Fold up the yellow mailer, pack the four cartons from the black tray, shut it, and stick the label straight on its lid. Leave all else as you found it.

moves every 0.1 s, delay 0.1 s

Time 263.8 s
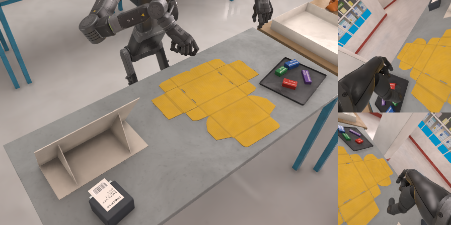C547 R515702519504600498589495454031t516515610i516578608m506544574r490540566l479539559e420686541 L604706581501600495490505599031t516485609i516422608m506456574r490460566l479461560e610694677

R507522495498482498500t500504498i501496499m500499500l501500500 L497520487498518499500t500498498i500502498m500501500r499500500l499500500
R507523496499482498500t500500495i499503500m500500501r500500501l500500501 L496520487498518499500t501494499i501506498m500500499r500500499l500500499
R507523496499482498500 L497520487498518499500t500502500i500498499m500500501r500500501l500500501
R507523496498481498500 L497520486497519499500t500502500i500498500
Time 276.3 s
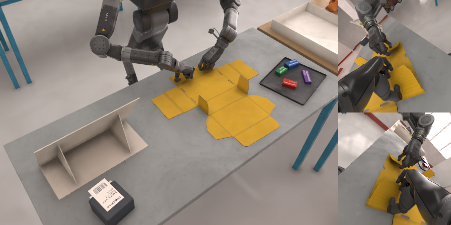C547 R521775567511599506587488547028t516517607i516577607m506543574r490540567l479539560e421722560 L552775588491599492576512564028t516483607i516423608m506457574r490460566l479461560e589727680

R477451482 L524451515
R475466470500501500500 L536465513500498500500
R475481458500502500500 L548481509500497500500
R477493450500503501500 L555494505500497500500
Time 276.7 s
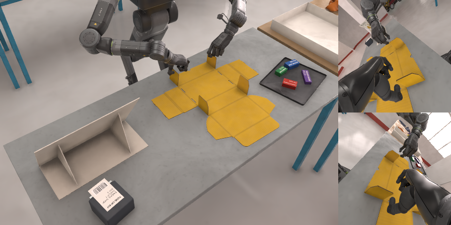C547 R511759557510599504588489546028t516517607i516577607m506543574r490540567l479539560e412712555 L564759593493599493575510565028t516483607i516423608m506457574r490460566l479461560e597718685

R478499448500503501500e491486495 L557499503500497500500
R478501447500504500500 L558501503501497500500
R477501447500504500500 L557501504501497500500
R477500448500503500500 L556500504500497500500
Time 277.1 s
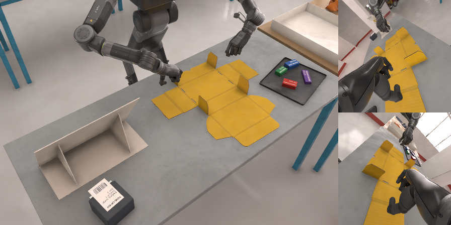C547 R502758535510599504590489542028t516516607i516577607m506543574r490540567l479539560e408706553 L588758594492599493572510569028t516483607i516423608m506457574r490460566l479461560e601713688

R479503451500503500500 L554503504500497500500
R483517461 L543517503500497499500
R488534473500502501500 L530534503500498499500
R494546487 L514546502
